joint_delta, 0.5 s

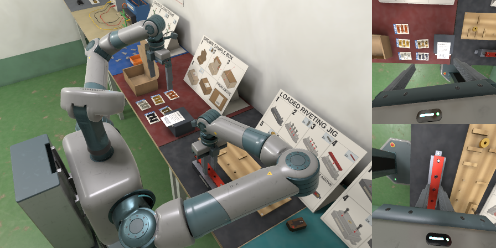R joints 104 17 -96 125 -80 81 16, 421 -8 901, 0 -1 -100, 100 -1 0, 28. L joints 119 71 -83 118 116 -115 63, 425 411 1091, 0 0 -100, 16 -99 0, 128. Torso joints 596. Base. Camera 28 -600 1804, 33 66 -68, 87 -49 -4

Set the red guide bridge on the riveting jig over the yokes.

R493498494500491498499472 B500500500
